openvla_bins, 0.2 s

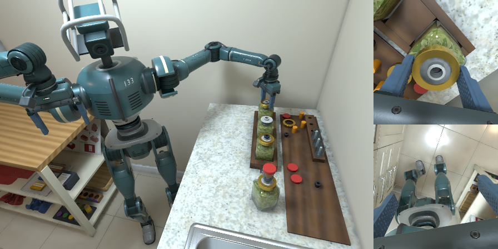R -366 1 661, 11 78 61, -95 26 -16, 110. L 404 -111 1098, 11 79 61, -28 -56 78, 59. Base. Camera 761, -11 -78 -61

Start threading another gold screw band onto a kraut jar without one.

128 128 128 128 128 128 255 129 128 129 136 184 173 111 128 128 128
